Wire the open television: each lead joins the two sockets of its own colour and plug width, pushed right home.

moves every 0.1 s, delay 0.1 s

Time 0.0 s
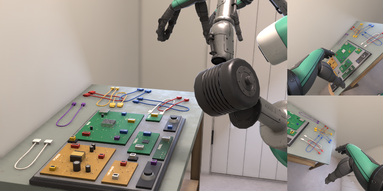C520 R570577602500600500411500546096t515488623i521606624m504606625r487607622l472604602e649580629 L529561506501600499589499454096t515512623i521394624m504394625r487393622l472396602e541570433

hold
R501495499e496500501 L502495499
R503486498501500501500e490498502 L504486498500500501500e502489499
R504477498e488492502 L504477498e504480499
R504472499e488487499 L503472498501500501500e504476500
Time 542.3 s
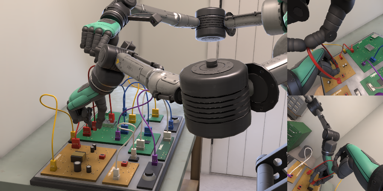C520 R477577478476587457485453413000t517540608i519553609m507545563r489543556l478542551e554564570 L473613482512595529595498469001t515467624i516445626m506456571r490460563l479461557e529559383

R508527486e502513497 L508526484507489501500m500500497l501500498
R505518491 L506518490505492501500m500500497r500500497l500500498
R503508496 L503509495502496500500m500500497r500500497l500500498
hold
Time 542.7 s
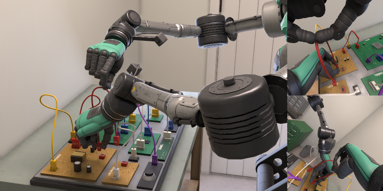C520 R479585474477587457485453413000t517540608i519553609m507545563r489543556l478542551e555568569 L476622477507593537598500481001t515467624i516445626m506456567r490460560l479461554e534563378

R500500500 Lm500500497r500499497l500499498
hold
hold
R501500504 L501501504501499501500t502488497m500499498r499499499l500499499
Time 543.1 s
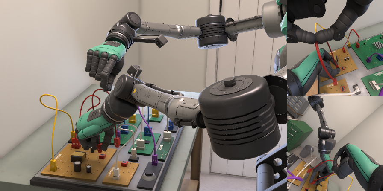C520 R479586474477587457485453413000t517540608i519553609m507545563r489543556l478542551e555568569 L476622477507593537598500481001t515467624i516445626m506456565r490459557l479460552e534562378

R503501509 L502502508502497501500
R503502511 L503503510502497501500
R502503510 L503503510502497501500r500498499l500499499
R502506505 L502506506
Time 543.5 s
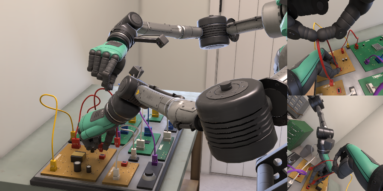C520 R480587478476587457485453413000t517540608i519553609m507545563r489543556l478542551e557569572 L477623481504592540599502485002t515467624i516445626m506455563r490458557l478459552e533565380

R501508502 L501508502
R500507500 L501508499
R500504500 L500507499
R501502500
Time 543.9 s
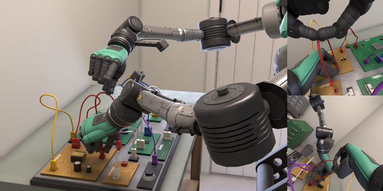C520 R480589478476587457485453413000t517540608i519553609m507545563r489543556l478542551e557571572 L477626481504591540599502485002t515467624i516445626m506455563r490457556l478458551e533566381

hold
L501502500
R499500500
hold
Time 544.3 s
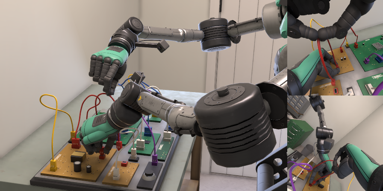C520 R481590478476587457485453413000t517540608i519553609m507545563r489543556l478542551e558571572 L477626481504591540599502485002t515467624i516445626m506455563r490457556l478458551e533566381

hold
L501505500
L501507500t502481493i503519492m500500501r500500501l501500501
L502509499t503471488i505528486
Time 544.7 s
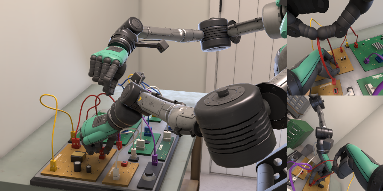C520 R481590478476587457485453413000t517540608i519553609m507545563r489543556l478542551e557571572 L477627481504591540599503485001t516466624i518445626m506455563r490457556l478458551e534567381

L502510499t503471487i504529484
Lm500500499r500500499l500500499
Lt504472488
Lt505473488
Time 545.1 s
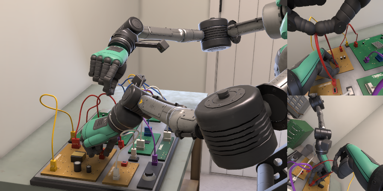C520 R481590478476587457485453413000t517540608i519553609m507545563r489543556l478542551e557571572 L477628481504591541599503485000t514465624i517445626m506455563r490457556l478458551e534567381

hold
hold
hold
hold
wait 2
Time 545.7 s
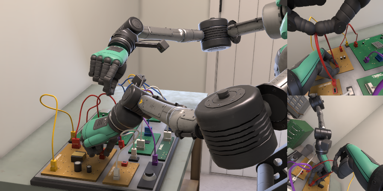C520 R481590478476587457485453413000t517540608i519553609m507545563r489543556l478542551e557571572 L477628481504591541599503485000t515465624i517445626m506455563r490457556l478458551e534567381

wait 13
L500504499t503485495i502515494
L500502499t500499500i500501500
L500500499t500501500i500499500
L499497497t500502500i500499500
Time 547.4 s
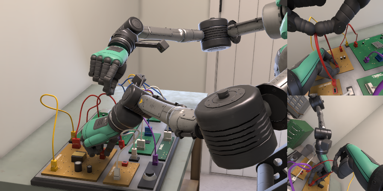C520 R481590478476587457485453413000t517540608i519553609m507545563r489543556l478542551e557571572 L478627481504591540599502485002t515466624i516444626m506455563r490457556l478458551e534567381

L498494492i500499499
R499500499 L498490485500501500500t500502500i500498500
R495502496 L497487477499504500500t500508500i499489499m500502503r500500503l500501503
R490504493 L495486469499506500500t500513500i499485500m500503505r500501504
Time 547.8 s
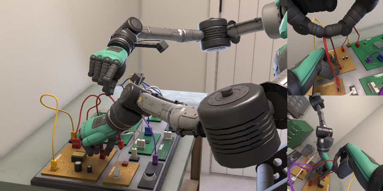C520 R480590478476587457485453413000t517540608i519553609m507545563r489543556l478542551e557571571 L477625477505592540599502484005t515469624i516442626m506455563r490457556l478458551e536564376

R485505491 L493487465498509499500t500513500i499484499m500501507r500502507l501502506
R481506490 L493487465498510499500t500507500i499490500m500500505l500501504
R481506489 L494489471499509499500m500499506r500500504l500500503
R483505490 L497492479499507499500r500500502l500500502
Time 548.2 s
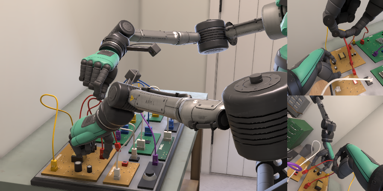C520 R473592474477587457485453413000t517540608i519553609m507545563r489543556l478542551e553572562 L474619462510592537596501472025t514482624i515425625m506457570r490459563l478460557e543557369

R488503493 L498495488499504500500r500500502
R492501496 L499498495m500500502
Lr500500502l500500501
R499500500 Lr500501501
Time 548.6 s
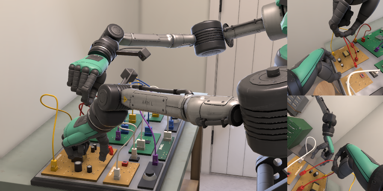C520 R468593471477587457485453413000t517540608i519553609m507545563r489543556l478542551e550571558 L473617458512593535594501467026t514482624i515425625m506457574r490459565l478460558e544556368

hold
Ll501501501
hold
hold
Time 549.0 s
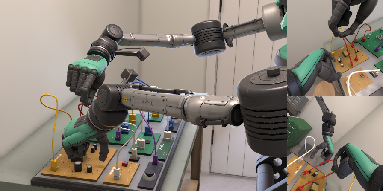C520 R468593471476587457485453413000t517540608i519553609m507545563r489543556l478542551e550571558 L473618458512593535594500467026t514482624i515425625m506457574r490460566l479461559e544556368

hold
hold
hold
hold
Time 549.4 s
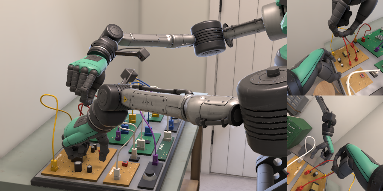C520 R468593471476587457485453413000t517540608i519553609m507545563r489543556l478542551e550571558 L473618458512593535594500467026t514482624i515425625m506457574r490460566l479461560e544556368

hold
hold
hold
L501503509499505498500t500498500i500503500e491500507
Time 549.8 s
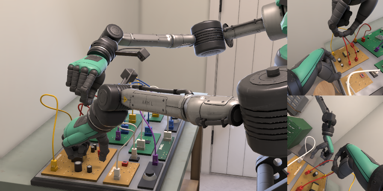C520 R468593471476587457485453413000t517540608i519553609m507545563r489543556l478542551e551571558 L473618458512593535594500467026t514482624i515425625m506457574r490460566l479461560e544556368

L501507518499509496500t500496500i500505500e484503513
L500508522498511495500e481503516
L501508522498511495500t500496500i500505500e481505518
L505506521498511495500t500497500i500505500
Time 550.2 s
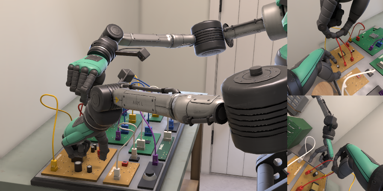C520 R468594471476587457485453413000t517540608i519553609m507545563r489543556l478542551e551571558 L474620465521593531589494455020t515478624i515429625m506457574r490460566l479461560e537558374

L509506518499510496500t500497500i500505500
L507503511499506498500t500497500i500505500
Lt500496500i500505500
Li500505500
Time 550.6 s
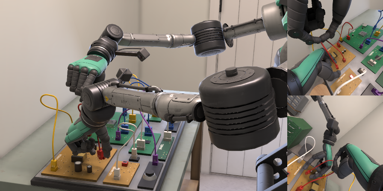C520 R468594471476587457485453413000t517540608i519553609m507545563r489543556l478542551e551571558 L477622471529592527583489446014t515475624i515434625m507457574r490460566l479461560e534559378

Lt500496500i500505500
Lt500496500i501505500
Lt500496500i501505500
R503500501 L501500500500498500500t500496500i501505500
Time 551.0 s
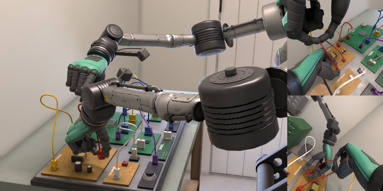C520 R468594471476587457485453413000t517540608i519553609m507545563r489543556l478542551e551571558 L477622471529592527583489446007t515470624i516440626m506457575r490460566l479461560e534559378

R505501501 L501499500501496501500t500496500i500505500
R509503502e504500510 L503499499501492502500t500496500i500505500
R513504502 L507499498501489503500t500498500i500503499
R516504504 L514499497501486504500t501494498i501507497m500500498r500499499l500500499
